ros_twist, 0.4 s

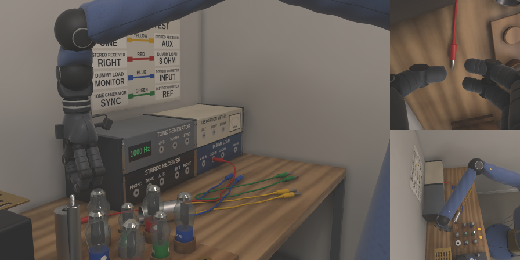R 827 96 91, 1 -1 -100, -99 11 -1, 23, tips 0 -23 159, 15 22 160, -15 22 160. Base. Camera -5 528 403, 71 -68 -19, -69 -72 0

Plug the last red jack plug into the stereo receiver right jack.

twist: {linear: {x: 0.002, y: -0.026, z: -0.081}, angular: {x: -0.01, y: -0.11, z: -0.23}}
gripper: {position: 0.023}
thumb: {thumb_x: 0.000, thumb_y: 0.000, thumb_z: 0.000}
index: {index_x: 0.000, index_y: 0.000, index_z: 0.000}
middle: {middle_x: 0.000, middle_y: 0.000, middle_z: 0.000}
cmd_vel: {linear: {x: 0.000, y: 0.000}, angular: {z: 0.000}}
